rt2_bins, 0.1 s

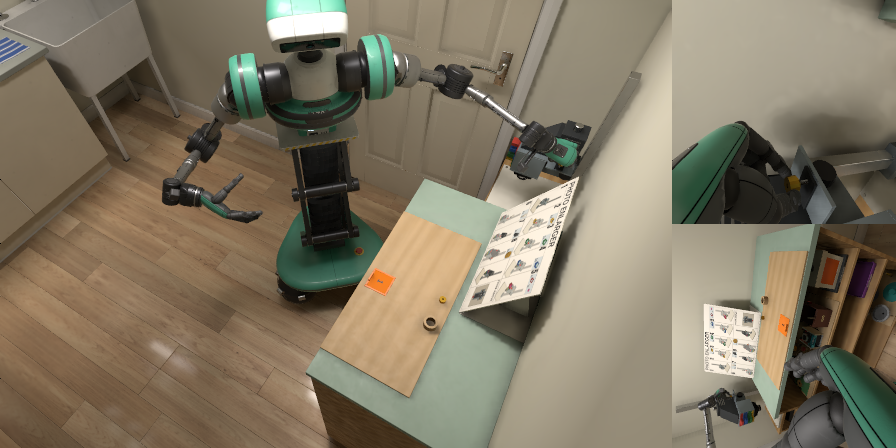R 347 -250 1103, -22 96 16, 71 27 -65, 96, tips 15 -12 123, 21 106 124, 4 106 125, -13 107 122, -28 104 102. L 316 786 966, -42 49 -77, -74 -67 -2, 5, tips 16 -32 125, 15 -62 126, 6 -44 67, -10 -42 60, -21 -40 54. Base. Camera 1199 -112 2064, -59 8 -81, 19 98 -4

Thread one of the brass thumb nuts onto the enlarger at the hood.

0 128 128 128 128 128 128 0 128 128 128 128 128 128 128 128 128 128 128 128 128 128 128 128 128 126 128 128 128 255 128 128 128 128 128 128 128 128 128 128 128 128 128 128 128 128 128 128
